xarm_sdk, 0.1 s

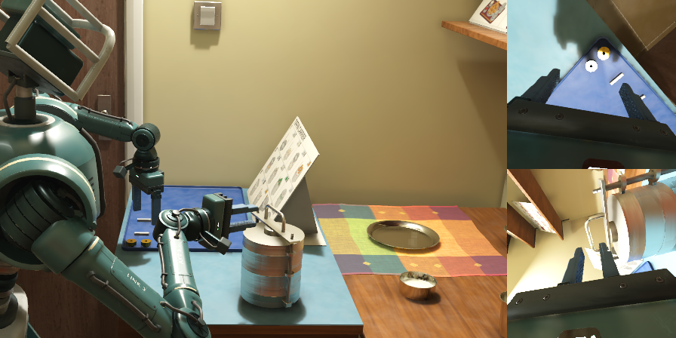R 487 99 216, 91 40 -8, -8 -2 -100, 26. L 298 443 99, 0 1 -100, -33 94 1, 99. Base. Camera 91 -1306 797, 26 92 -31, 97 -26 5
right.set_servo_cartesian([486.6, 99.5, 216.4, -94.7, 0.9, -66.3])
right.set_gripper_position(201)
left.set_servo_cartesian([298.1, 443.3, 98.8, 179.6, 0.2, -160.6])
left.set_gripper_position(766)
base.move(0.0, 0.0, 0.0)

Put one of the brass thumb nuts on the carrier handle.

right.set_servo_cartesian([494.5, 103.5, 216.3, -94.6, 0.8, -66.3])
left.set_servo_cartesian([297.6, 444.0, 72.1, 179.6, 0.2, -160.6])
left.set_gripper_position(463)
base.move(-0.1, 0.2, 0.0)
